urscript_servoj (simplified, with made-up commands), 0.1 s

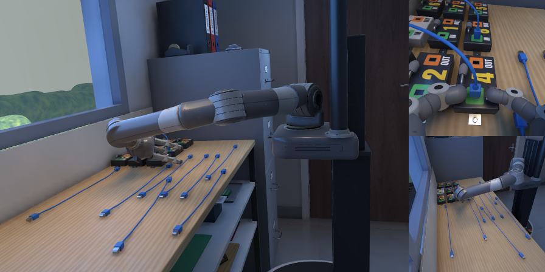R joints -64 85 -76 70 -130 -96 34, 656 100 42, 0 -85 -53, -100 -2 3, 25, tips 0 -26 158, 30 111 167, 0 23 160, -30 115 165. Torso joints 709. Base. Camera -11 1330 378, 33 -92 -19, -94 -32 -9
servoj([-1.1097, 1.4879, -1.3318, 1.2205, -2.2636, -1.6701, 0.5900])
rq_move(213)
set_thumb([0.000, -0.026, 0.158])
set_index([0.030, 0.111, 0.167])
set_middle([0.000, 0.023, 0.160])
set_ring([-0.030, 0.115, 0.165])
set_torso([0.709])
set_base([0.000, 0.000, 0.0000])

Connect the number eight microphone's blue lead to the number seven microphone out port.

servoj([-1.0850, 1.3602, -1.2940, 1.3014, -2.1921, -1.5885, 0.4613])
rq_move(217)
set_thumb([0.000, -0.024, 0.158])
set_index([0.030, 0.124, 0.158])
set_middle([0.000, 0.022, 0.160])
set_ring([-0.030, 0.123, 0.159])
set_base([0.000, 0.000, -0.0002])
